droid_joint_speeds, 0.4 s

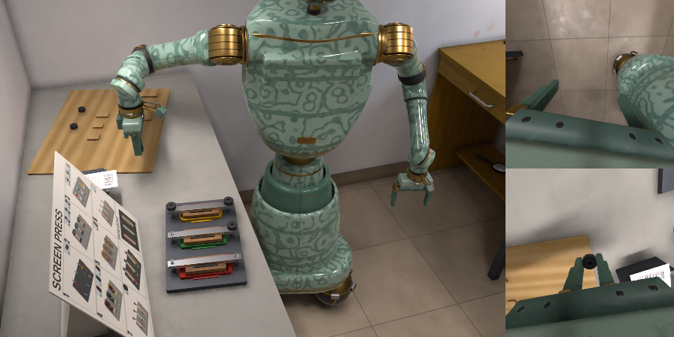R joints 135 126 -117 130 124 -133 -39, 237 -504 896, -2 0 -100, 100 7 -2, 24. L joints -41 27 5 97 43 -55 13, 83 406 527, 1 0 -100, 0 -100 0, 110. Torso joints 267. Base. Camera 1432 -195 1744, -79 2 -61, 2 100 0

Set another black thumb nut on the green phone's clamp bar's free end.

[0.13, -0.97, -0.59, -0.11, -0.28, 0.84, -0.95, 0.84, 0.00, 0.00, 0.00, 0.00, 0.00, 0.00, 0.00, 0.00, -0.001, 0.000, 0.000, 0.000]
